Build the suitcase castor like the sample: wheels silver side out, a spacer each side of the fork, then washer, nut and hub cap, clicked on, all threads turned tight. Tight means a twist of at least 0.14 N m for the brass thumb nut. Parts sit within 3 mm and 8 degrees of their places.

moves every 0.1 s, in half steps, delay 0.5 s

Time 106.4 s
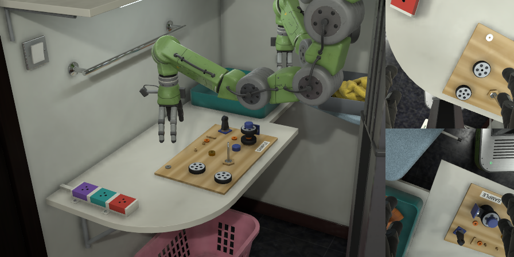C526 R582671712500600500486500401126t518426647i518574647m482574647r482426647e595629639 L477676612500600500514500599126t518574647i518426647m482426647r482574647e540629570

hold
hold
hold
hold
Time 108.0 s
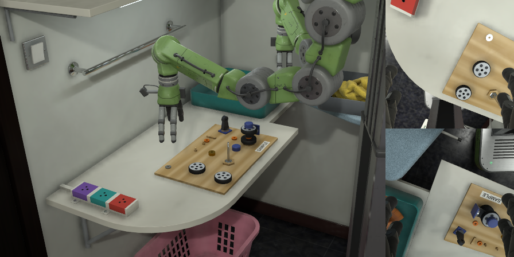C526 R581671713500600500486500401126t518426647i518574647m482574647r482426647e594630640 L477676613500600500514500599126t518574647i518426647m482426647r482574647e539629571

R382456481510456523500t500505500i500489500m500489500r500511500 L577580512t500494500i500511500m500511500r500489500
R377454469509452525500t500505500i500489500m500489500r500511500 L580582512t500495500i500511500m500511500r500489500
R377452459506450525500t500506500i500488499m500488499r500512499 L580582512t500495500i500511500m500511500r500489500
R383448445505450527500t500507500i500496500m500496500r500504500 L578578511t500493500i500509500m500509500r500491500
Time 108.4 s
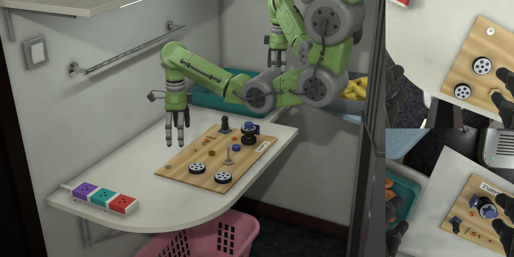C526 R571668713494600502498502400111t518436647i518563647m482563647r482437647e594631641 L484684614500600500514500599112t518564647i518436647m482436647r482564647e544632569

R390448436505450527500t500508500i500495499m500495499r500505499e481514518 L574574510t500492500i500504500m500504500r500496500e527520485
R397448426505450527500t500509500e480514515 L562562508t500491500i500503500m500503500r500497500
R402446417503450525500t500503501i500487500m500487500r500513500 L552552505t500501500i500505500m500505500r500495500
R411444406501450524500t500498500i500499500m500499500r500501500 L536540503t500492500i500520498m500520498r500480498
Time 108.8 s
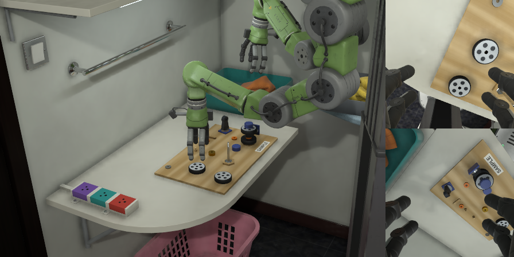C526 R546660709479598503529510405090t518444647i518550647m482550647r482450647e593631644 L499700617500600499514501599090t518555647i518449647m482449647r482551647e555642566

R419442400501450524500t500502499 L520528501t500498500i500501500m500501500r500499500
R428444394500450526500t500509499i500490498m500490498r500510498e482496501 L508514499t500500499i500497500m500497500r500503500
R437444389500450526500t500501500i500502500m500502500r500498500 Lt500500499i500490500m500490500r500510500
R449444383499450524500t500500499i500504500m500504500 Lt500499500i500495500m500495500r500505500
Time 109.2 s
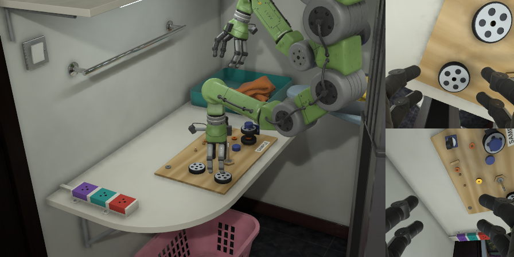C526 R523649695462592496558520421073t518454647i518544646m482544646r482456646e589633648 L513715620500600499514501599074t518546647i518456647m482456647r482544647e563647562

R461446382498450522500t500498500
R473448386497454520500
R482452397498458519500
R491462414498464516500r500499500
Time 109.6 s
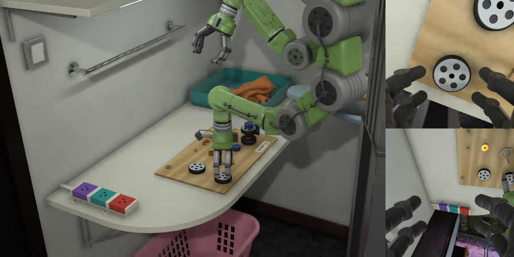C526 R506638674452586481578532446062t518459646i518536645m482536645r482463645e585632649 L517720620500600500514500599068t518545647i518461647m482461647r482539647e566649561

R496468431497470513500
R500476449497480510500
R503484464498486506500
R503490480
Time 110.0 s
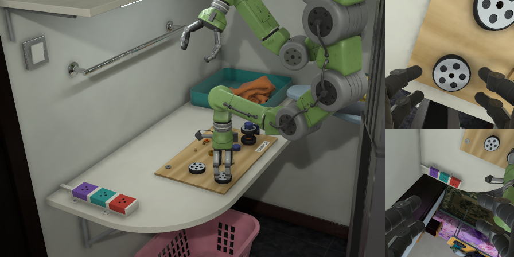C526 R498627650449578464586544474070t518457646i518543646m482543646r482457646e580631648 L517720620500600500514500599070t518543647i518457647m482457647r482543647e566649561

hold
hold
hold
hold
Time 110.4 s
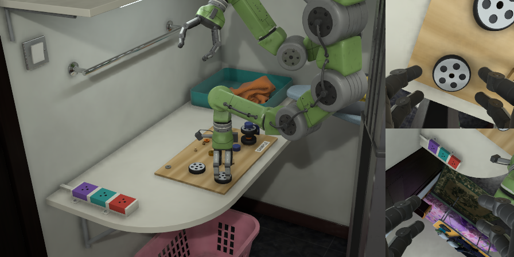C526 R497621637451574454585551490070t518457646i518543646m482543646r482457646e577631647 L517720620500600500514500599070t518543647i518457647m482457647r482543647e566649561

hold
R504498498 Le504512498
hold
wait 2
L500506500t500495500i500505500m500505500r500495500
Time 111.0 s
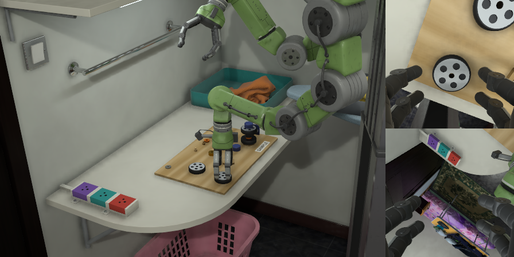C526 R497621636451573453586551491070t518457646i518543646m482543646r482457646e577631647 L517720620500600500514500599070t518543647i518457647m482457647r482543647e566649561

L500514500
L499520502t500495500i500505500m500505500r500495500
L499520502502500501500t500495500i500505500m500505500r500495500
L500520500t500495500i500505500m500505500r500495500
L501516498t500495500i500505500m500505500r500495500
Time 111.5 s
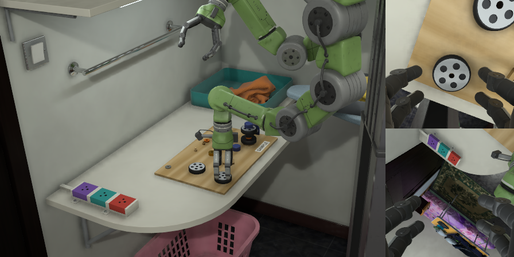C526 R497621636451573453586551491070t518457646i518543646m482543646r482457646e577631647 L517720620500600500514500599070t518543647i518457647m482457647r482543647e566650561

L501514498t500495500i500505500m500505500r500495500
L501510498t500495500i500505500m500505500r500495500
L501506498t500494500i500505500m500505500r500495500
Lt500499500i500502500m500501500r500499500
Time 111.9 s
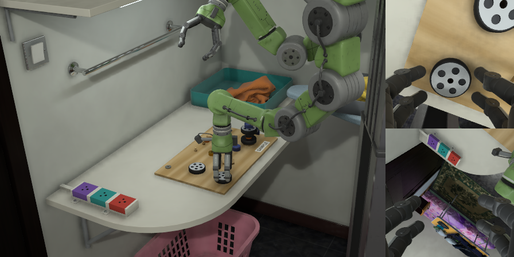C526 R497621636451573453586551491070t518457646i518543646m482543646r482457646e577631647 L517724621500600500514500599058t518537647i518463647m482463647r482537647e565651561

Lt500493498i500511498m500511498r500489498
Lt500486496i500521494m500521494r500480494
Lt500482494i500527491m500527491r500473491
Lm500525492r500474492
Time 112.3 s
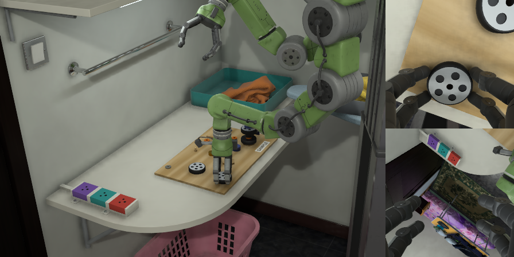C526 R497621636451573453586551491070t518457646i518543646m482543646r482457646e577631647 L517727621500600500514500599047t518531647i518468647m482468647r482532647e565651562

hold
L501496498i500525492
R501500498500498503500 L501480498
R500500500 L496462499499500504500
R500500500 L472452493494498518500
L445452489487494536500
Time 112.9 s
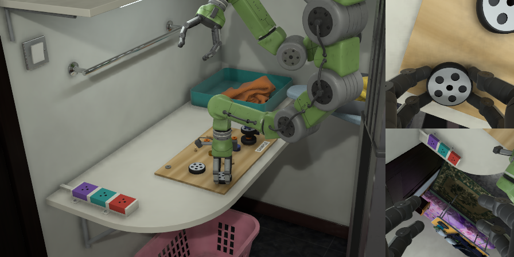C526 R497621636451573453586551491070t518457646i518543646m482543646r482457646e577631647 L517727621500600500514500599042t519528646i518470646m482471646r482530646e565651562

L417450485483490553500
L396444484482490568500
L384430485482492578500
L383416489483494586500
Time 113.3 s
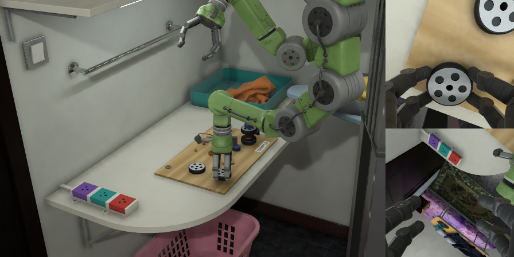C526 R497621636451573452585552492070t518457646i518543646m482543646r482457646e577631647 L514721620495600499514502599042t519528646i518470646m482471646r482530646e566650561

L390394494485496590500
L403376497485498590500
L420358498483500589500
L436348498480502589500
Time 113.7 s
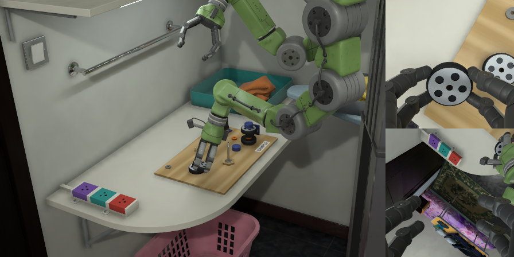C526 R497621636451573452585552492070t518457646i518543646m482543646r482457646e577631647 L493710616453587485502518598042t519528646i518470646m482471646r482530646e566650563

L452340496478502589500
L471336492478500589500
L490338487476498588500
L506344482473494586500
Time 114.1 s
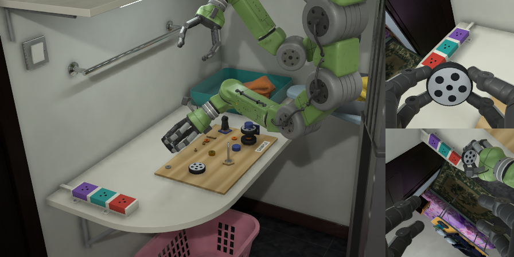C526 R497621636451573452585552492070t518457646i518543646m482543646r482457646e577631647 L470684615412542476486526596042t519528646i518470646m482471646r482530646e566651565

L522352479470492586500
L537366476470490586500
L550386476470490586500
L560404476467490586500
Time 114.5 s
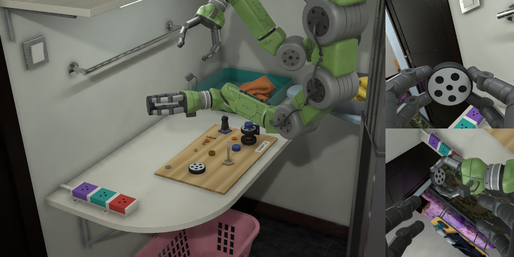C526 R497621636451573452585552492070t518457646i518543646m482543646r482457646e577631647 L463649614406480474469527591042t519528646i518470646m482471646r482530646e565651566

L567430477466492585500
R502498497 L570454479464498584500
R503498490500498500500 L567484479459506580500
R505498478500494500500 L563510478453514575500
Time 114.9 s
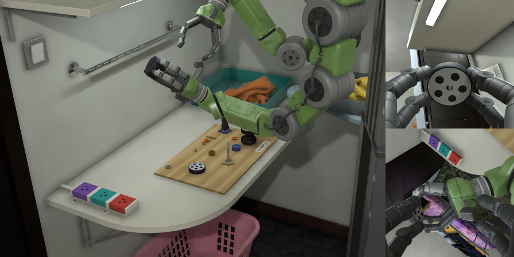C526 R497621636451573452585552492070t518457646i518543646m482543646r482457646e577631647 L471619609436426479449521583042t519528646i518470646m482471646r482530646e561652565

R505500461500490500500 L550536479449520561500
R507500447500484500500 L537552479446526549500
R510498439500482500500 L522560482447528532500
R512498436500480500500 L513558487449526519500
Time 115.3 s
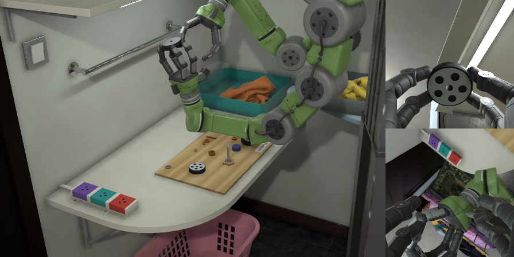C526 R497621636451573452585552492070t518457646i518543646m482543646r482457646e577631647 L484608607482402498439509579042t519528646i518470646m482471646r482530646e556653563

R514498440500482500500 L508552493456522511500
R515498446500484500500 L507544501463518504500
R512498459500486500500 L506532505472514500500
R510500472500490500500 L506524505479510501500
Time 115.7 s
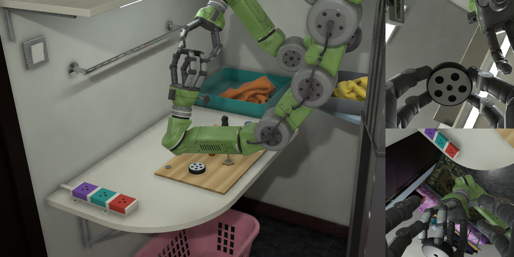C526 R498621627455573448585552499070t518457646i518543646m482543646r482457646e577631646 L495616604523408532448516584042t519528646i518470646m482471646r482530646e550653556

R507498488 L503512502489504501500
R504498495 L502504501
hold
R503500500
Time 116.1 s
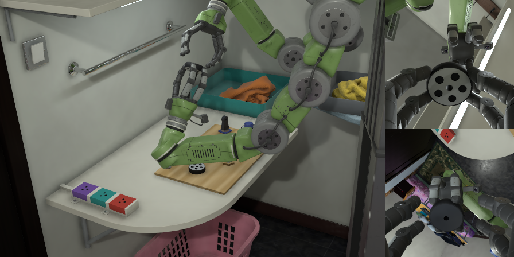C526 R500621615462573443585552510070t518457646i518543646m482543646r482457646e576631644 L496628604534423553459539582042t519528646i518470646m482471646r482530646e546653552

Li501525492m501525492r501475492
Li501525492m501525492r501475492
Li501525492m501525492r501475492
L504496501i501525492m501525492r501475492
Li501525492m501525492r501475492
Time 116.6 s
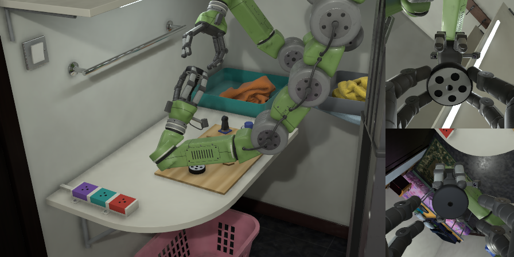C526 R501621612464573442585552513070t518457646i518543646m482543646r482457646e576631643 L496630605536427558461545581042t519528646i518470646m482471646r482530646e546653551

Lt499484495i501525492m501525492r501475492
Li501525492m501525492r501475492
Li501525492m501525492r501475492
R499504494t500505493i500495493m500495493r500505493 Li502525492m502525492r502475492
R492516484 Li502525492m502525492r502475492
R489526476t500504493i500496493m500496493r500504493 Li502525492m502525492r502475492
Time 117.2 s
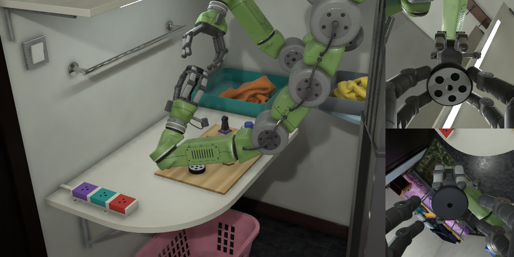C526 R501621612464573442585552513070t518457646i518543646m482543646r482457646e576631643 L497630605536427558461545581042t519528646i518470646m482471646r482530646e546653551

R487532472t500503494i500496493m500496493r500504493 Li502525492m502525492r502475492
R487528474i500496493m500496493r500504493 Li502525492m502525492r502475492
R491522480t500502497i500495494m500495494r500504493 Li502525492m502525492r502475492
R494512488t500502497i500495496m500495496r500504496 Li502525492m502525492r502475492
R499506494t500503497i500495498m500499500r500505498 Li502525492m502525492r502475492
R501500498499500502500t500504496i500501500m500501501r500505499 Li502525492m502525492r502475492
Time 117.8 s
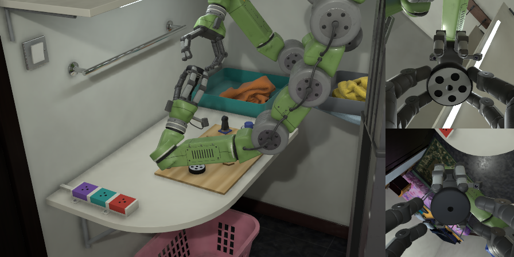C526 R499624610464573442585551513060t518462639i518538639m482538639r482462639e575633642 L497630605536427558461545581042t519528646i518470646m482471646r482530646e546653551

Rt500504498r500501500 Li502525492m502525492r502475492
Rt500504499i500501501 Li502525492m502525492r502475492
Rt500503500r500499500 Li502525492m502525492r502475492
Rt500498500 Li502525492m502525492r502475492
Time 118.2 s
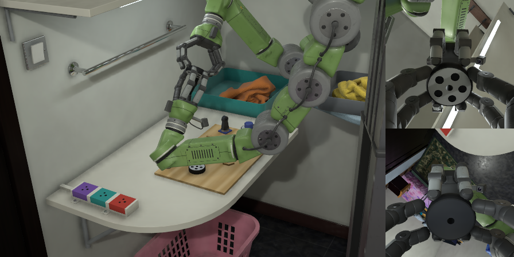C526 R497629605464573442585551513050t518465634i518532631m482532631r482469631e575636641 L497630605536427558461544581042t519528646i518470646m482471646r482530646e546653551

Rt500501500i500494498m500494498r500506498 Li502525492m502525492r502475492
Rt500504499i500488496m500488497r500511496 Li502525492m502525492r502475492
Rt500508498i500485495m500485495r500514495 Li502525492m502525492r502475492
Li502525492m502525492r502475492
